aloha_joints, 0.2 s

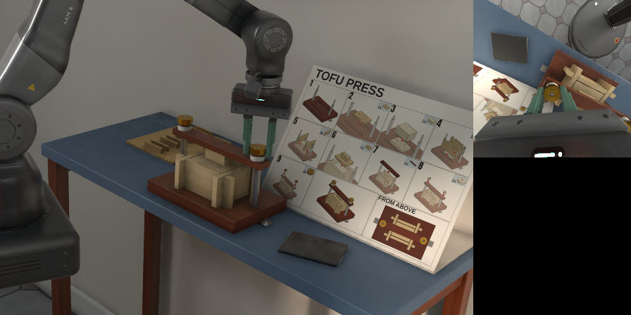R joints 6 33 89 0 58 121, 524 -112 152, 0 0 -100, -80 60 0, 32. Torso joints 499. Camera -157 -1283 698, 44 81 -39, 89 -45 7
[0.099, 0.572, 1.554, -0.001, 1.012, 2.118, 0.29, 0.499]

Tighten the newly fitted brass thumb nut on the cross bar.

[0.099, 0.572, 1.552, -0.001, 1.014, 2.199, 0.00, 0.499]
